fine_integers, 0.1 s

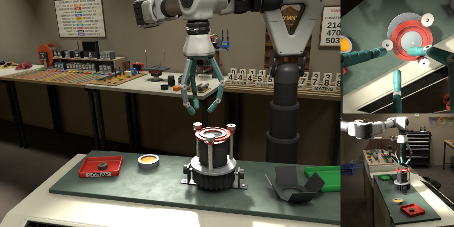R 536 -360 1091, 1 0 -100, 94 33 1, 43, tips 0 -28 200, 24 13 200, -24 14 200. Base. Camera 1385 -335 1364, -94 -12 -32, -11 99 -5
53623,-35978,109083,18100,25622,67,4276,0,-2770,19990,2407,1343,19970,-2421,1422,19986,0,0,0

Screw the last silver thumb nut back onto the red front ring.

51835,-36728,107038,10079,29716,-36,4253,0,-2764,19994,2370,1298,19965,-2416,1408,19992,-12,-1,1
